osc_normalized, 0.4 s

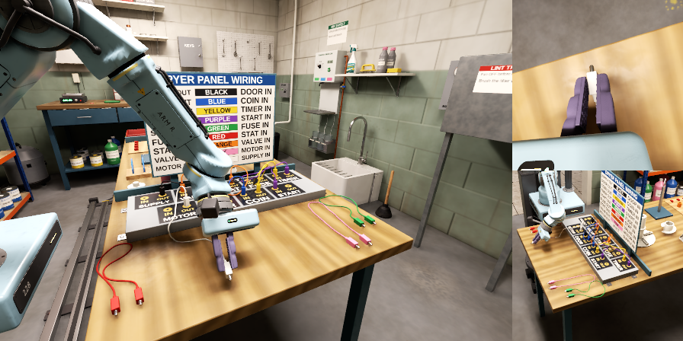R 539 -237 49, -6 -66 -74, -100 9 1, 11. Base. Camera 445 -574 358, 40 85 -35, 91 -42 1

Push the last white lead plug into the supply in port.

[-0.076, 0.246, 0.219, 0.172, -0.004, 0.176, 1.00, 0.000, 0.000, 0.000]
